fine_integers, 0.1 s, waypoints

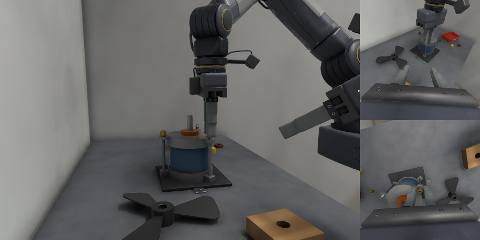R 493 -219 126, 0 0 -100, 37 93 0, 20. L 443 -35 157, 35 -77 -53, -91 -41 0, 56. Base. Camera 790 266 235, -42 -90 -15, -91 42 -1
49284,-21858,12578,-5884,-30838,-16,2041,44324,-3531,15723,19880,-12837,11020,5577,0,0,0

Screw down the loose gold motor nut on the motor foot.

49264,-21885,12501,-6284,-30749,-17,41,44324,-3528,15724,19879,-12835,11020,5577,0,0,0
